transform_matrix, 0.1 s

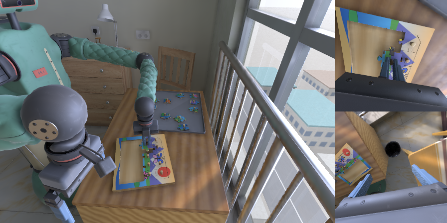R 828 -595 325, 0 0 -100, 0 -100 0, 110. L 791 -160 60, 0 0 -100, 93 38 0, 10. Base. Camera 1053 -779 702, -21 80 -56, 96 26 2
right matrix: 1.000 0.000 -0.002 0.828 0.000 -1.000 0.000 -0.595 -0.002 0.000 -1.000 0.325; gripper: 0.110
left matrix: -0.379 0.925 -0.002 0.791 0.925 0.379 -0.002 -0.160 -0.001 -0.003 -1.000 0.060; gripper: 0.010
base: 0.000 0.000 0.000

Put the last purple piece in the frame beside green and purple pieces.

right matrix: 1.000 0.000 -0.001 0.828 0.000 -1.000 0.000 -0.595 -0.001 0.000 -1.000 0.325
left matrix: -0.379 0.926 -0.002 0.791 0.926 0.379 -0.002 -0.160 -0.001 -0.003 -1.000 0.055; gripper: 0.000
base: 0.000 0.000 0.001
